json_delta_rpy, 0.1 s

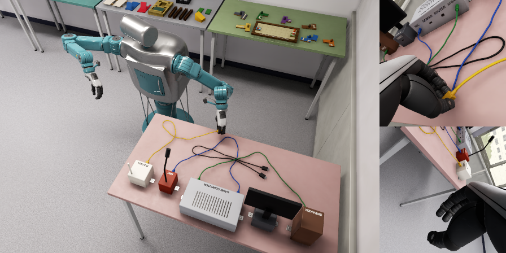R 446 -191 133, 32 -11 -94, 34 94 0, 30, tips 15 24 124, 21 69 126, 5 69 125. L 319 556 62, -1 -6 -100, -79 -61 5, 9, tips 15 -36 124, 20 -60 125, 4 -59 125. Base. Camera 1259 851 1286, -56 -29 -77, -44 90 -1

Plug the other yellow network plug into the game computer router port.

{"left": {"position": {"x": 5.3, "y": -3.9, "z": 4.3}, "rotation": {"roll": -0.9, "pitch": -1.2, "yaw": -3.6}, "grip": 0.00}}
